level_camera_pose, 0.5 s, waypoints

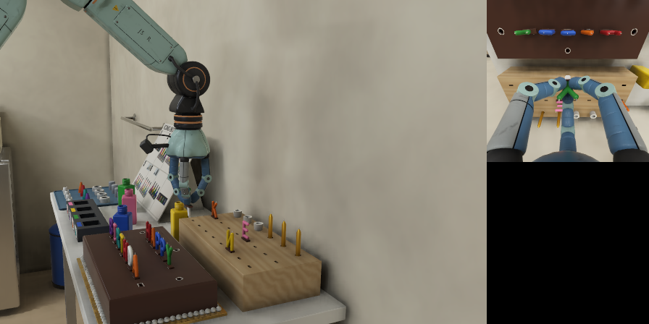R -115 250 977, -1 100 0, 7 0 100, 5, tips 0 -11 146, 9 5 146, -8 5 146. Base. Camera 433, 0 17 98, 100 -2 0
R471563494499600500507500600005t500500500i500500500m500500500 B500500500

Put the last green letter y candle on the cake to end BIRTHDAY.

R459563457499600499507501600000t500504498i494496497m505497497
